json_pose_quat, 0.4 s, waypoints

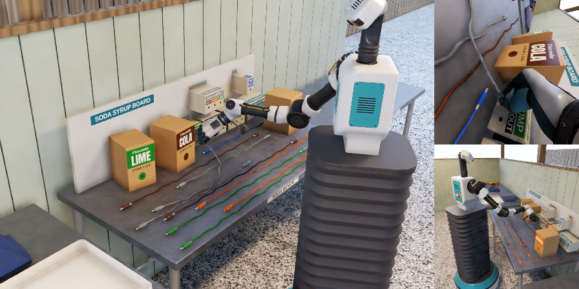R 618 -399 64, 55 -30 -78, 50 87 1, 0, tips 19 36 123, 17 54 124, 7 44 67, -10 42 60, -22 40 55. Base. Camera 210 1594 1053, 15 -88 -44, -98 -17 1
{"arm": {"position": [0.618, -0.399, 0.064], "rotation": [0.321, 0.243, 0.912, -0.081], "gripper": 0.000, "thumb": [0.019, 0.036, 0.123], "index": [0.017, 0.054, 0.124], "middle": [0.007, 0.044, 0.067], "ring": [-0.010, 0.042, 0.060], "little": [-0.022, 0.040, 0.055]}, "base": [0.000, 0.000, 0.000]}

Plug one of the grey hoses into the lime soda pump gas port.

{"arm": {"position": [0.616, -0.399, 0.064], "rotation": [0.327, 0.244, 0.909, -0.085], "gripper": 0.001, "thumb": [0.016, 0.033, 0.124], "index": [0.016, 0.060, 0.125], "middle": [0.007, 0.044, 0.069], "ring": [-0.010, 0.039, 0.063], "little": [-0.022, 0.040, 0.057]}}
